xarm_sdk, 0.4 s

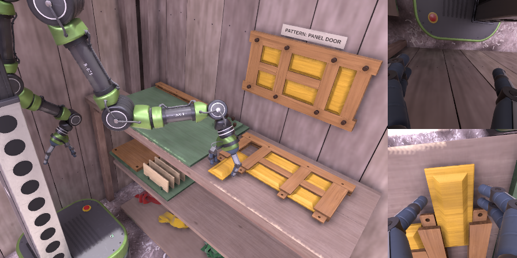R 433 -599 879, 0 4 -100, 1 100 4, 80, tips 0 -49 145, 12 48 146, -12 48 147. L 110 220 619, -17 0 -98, -98 0 17, 126, tips 0 75 145, 12 -74 147, -12 -74 147. Base. Camera -261 -1048 1574, 63 56 -54, 69 -73 5
right.set_servo_cartesian([433.4, -598.8, 879.5, 177.9, -0.2, 179.6])
right.set_gripper_position(537)
right.move_thumb(0.0, -49.0, 145.0)
right.move_index(11.5, 47.9, 146.4)
right.move_middle(-11.5, 47.7, 146.5)
left.set_servo_cartesian([109.7, 220.0, 618.8, 169.9, 0.1, -90.0])
left.set_gripper_position(850)
left.move_thumb(0.0, 75.2, 145.4)
left.move_index(11.5, -74.1, 146.5)
left.move_middle(-11.5, -74.1, 146.5)
base.move(0.0, 0.0, 0.0)

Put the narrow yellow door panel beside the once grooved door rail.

right.set_servo_cartesian([387.3, -569.9, 901.9, 165.6, -0.5, 179.7])
right.set_gripper_position(538)
right.move_thumb(0.0, -48.7, 145.0)
right.move_index(11.5, 48.2, 146.3)
right.move_middle(-11.5, 48.1, 146.5)
left.set_servo_cartesian([109.5, 219.9, 618.9, 169.9, 0.1, -90.0])
base.move(0.0, 0.1, 0.0)
